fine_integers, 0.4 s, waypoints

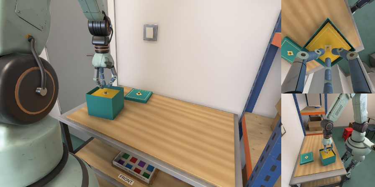R 388 68 154, 0 0 -100, -29 96 0, 23, tips 0 -19 146, 17 10 146, -17 10 146. Base. Camera -174 -293 417, 86 28 -43, 32 -95 3
38827,6757,15420,-4530,31044,-24,2324,0,-1926,14622,1711,987,14649,-1737,961,14637,0,0,0

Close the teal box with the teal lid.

52798,470,14779,-4174,31145,37,2397,0,-1921,14582,1696,986,14620,-1732,945,14632,3,-1,0
